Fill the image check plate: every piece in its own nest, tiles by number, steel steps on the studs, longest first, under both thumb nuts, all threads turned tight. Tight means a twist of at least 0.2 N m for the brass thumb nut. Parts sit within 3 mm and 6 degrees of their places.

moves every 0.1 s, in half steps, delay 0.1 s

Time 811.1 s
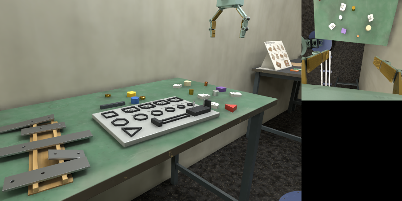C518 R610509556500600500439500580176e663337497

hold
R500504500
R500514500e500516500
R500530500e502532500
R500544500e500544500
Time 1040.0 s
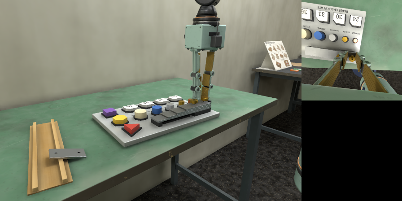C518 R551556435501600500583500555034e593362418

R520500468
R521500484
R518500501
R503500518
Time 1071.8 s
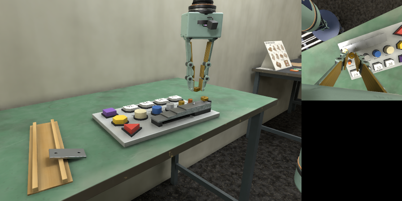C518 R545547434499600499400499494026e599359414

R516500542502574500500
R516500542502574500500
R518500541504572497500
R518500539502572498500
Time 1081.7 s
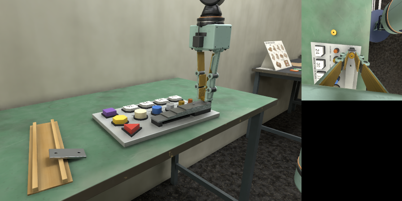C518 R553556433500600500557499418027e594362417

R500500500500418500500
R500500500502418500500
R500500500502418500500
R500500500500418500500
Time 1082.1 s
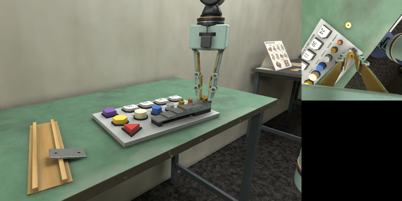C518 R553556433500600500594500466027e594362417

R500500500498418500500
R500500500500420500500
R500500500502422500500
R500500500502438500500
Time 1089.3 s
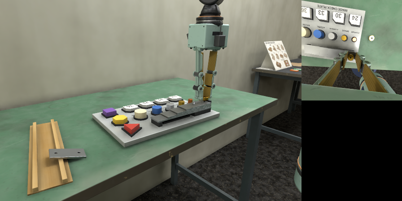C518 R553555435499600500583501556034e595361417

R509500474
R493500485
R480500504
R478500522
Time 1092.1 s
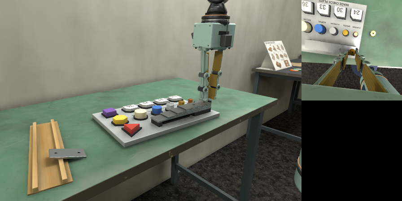C518 R555555430499600501583500556033e596360414

R475500531
R477500529
R488500521
R500500510
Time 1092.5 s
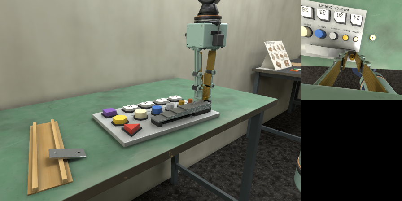C518 R551555435501600500583499556034e594362417

R511500492
R517500481
R513500483
hold
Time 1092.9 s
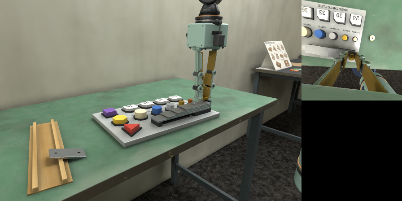C518 R552555434500600500583500556033e595361417

R500500500
hold
R500500500500500500482
hold
hold
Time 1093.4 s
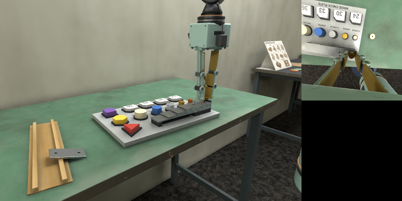C518 R553555433500600500583500556033e595361416

hold
R500500500500498500500
R500500500500488500500
R500500500500474500500
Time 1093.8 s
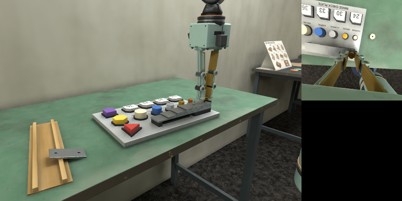C518 R553555433500600500582500557027e595361416

R500500500500452500500
R500500500500432500500
R500500500500424500500
R500500500500422500500
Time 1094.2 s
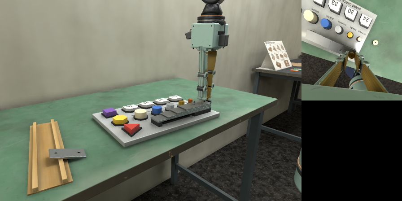C518 R553555433500600500558500581027e595361416

R500498500500422500500
R500498500500422500500
R500498500500422500500
R500498500500422500500
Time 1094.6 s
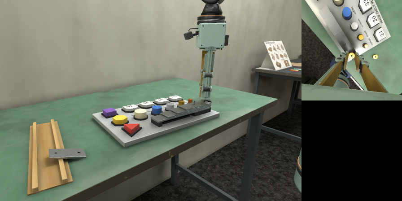C518 R553555433500600500503500600027e595361416

R500498502500422500500
R500498502500422500500
R500498502500422500500
R500498502502422500500
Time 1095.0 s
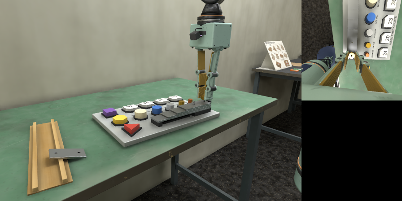C518 R553555433500600499447500585027e595361416

R500498502502422500500
R500500500502422500500
R500500502500422500500
R500500502500422500500
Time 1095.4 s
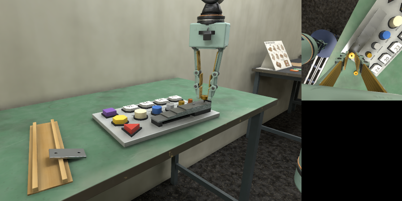C518 R553555433500600500409500541027e595361416

R500498502500422500500
R500498500502422502500
R500500502500422502500
R500500502500426500500
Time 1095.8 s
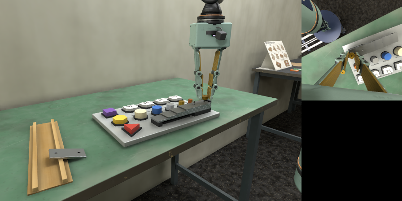C518 R553554433500600500401500483027e596361416

R498500502500444500500
R498500500502464500500
R500498502502482500500
R498496502
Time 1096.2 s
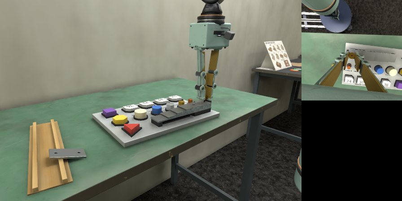C518 R553554433500600500418500443027e595361416

hold
R500496500
hold
hold
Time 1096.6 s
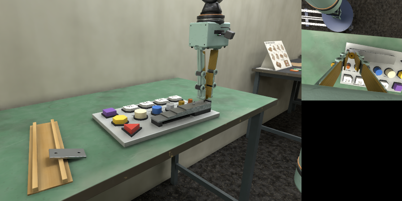C518 R553554433501600500419500441027e596361416

hold
R498490502
R499478506500504500500
R499472518500514500500
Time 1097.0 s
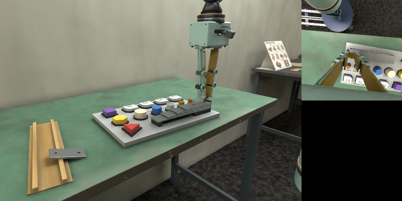C518 R553553433500600500419500441027e597360415

R498474533500528500500
R496482556498548500500
R494490576500562500500
R492498589502572500500
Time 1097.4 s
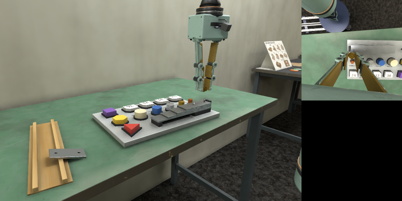C518 R553548440500600499408499460027e602358418

R493500593504576497500
R494500597504578497500
R494506597504578499500
R493526591506574499500
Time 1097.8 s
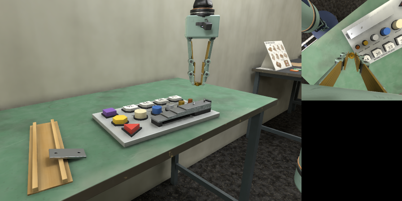C518 R551547460500600498401500514027e602361429

R493548583506568499500
R495568562506550499500
R497576539504532499500
R498566521506518501500
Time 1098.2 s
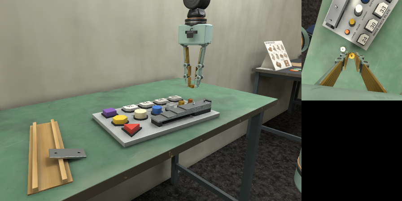C518 R550556477501600497419502559027e595369443

R498548509504508501500
R500526500504502501500
R500514500
hold
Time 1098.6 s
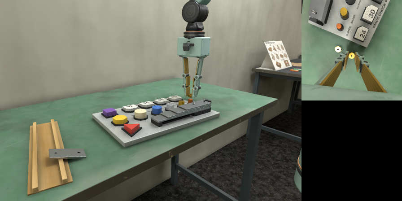C518 R549567480500600499425500566027e588375449

hold
hold
R500502498
R500504498
R500508500
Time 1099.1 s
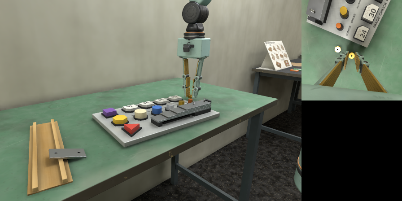C518 R549568480500600500425500566027e588376449

R500510500
R500508500
R500506500
hold
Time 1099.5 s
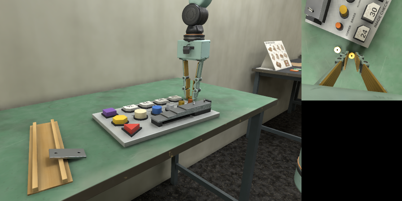C518 R549570480500600500425500566027e586377450

R500502500
hold
hold
R500500500500500500540
hold
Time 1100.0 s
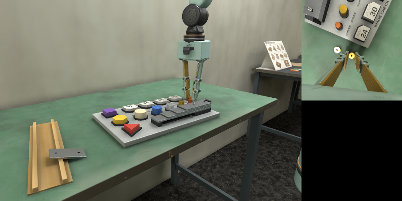C518 R549570480500600500425500566027e586377450

hold
hold
hold
hold
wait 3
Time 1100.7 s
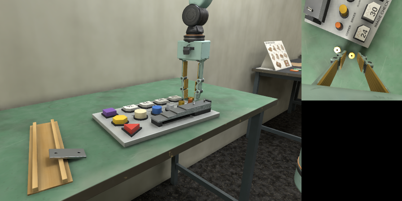C518 R549570480500600500425500566056e586377450

hold
hold
R500492500
R500482498
R492460491498502500500
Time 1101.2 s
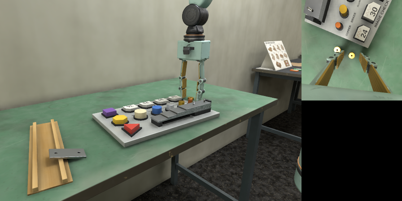C518 R549570480500600500425500566067e586377450

R482442479
R466438458498504502500
R449450436496506503500
R434470421494508503500
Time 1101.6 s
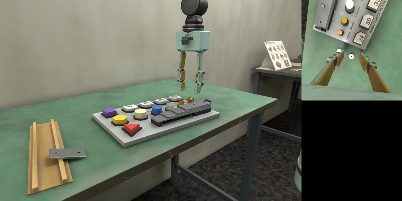C518 R546559475499600500426500567067e592370442

R424484409494508503500
R419494403493508505500
R418498399493508505500
R418500397491508508500
